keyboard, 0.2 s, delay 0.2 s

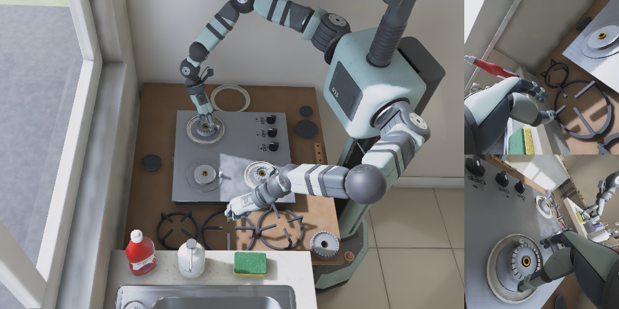R -14 1323 1091, -2 100 -2, 53 0 -85, 81, tips 12 -7 104, 20 85 106, 5 86 105, -8 35 53. L 103 1268 677, 1 100 0, 99 -1 11, 26, tips 12 -20 105, 20 -58 105, 5 -59 105, -8 -34 55. Base. Camera 1429, 5 81 58, 100 -6 0

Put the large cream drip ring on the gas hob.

R> d10 w9 i1 q2 x8 thumb 0 6 0 index 0 -5 0 middle 0 -5 0 L> d11 f4 e2 z6 thumb 0 5 0 index 0 -5 0 middle 0 -5 0
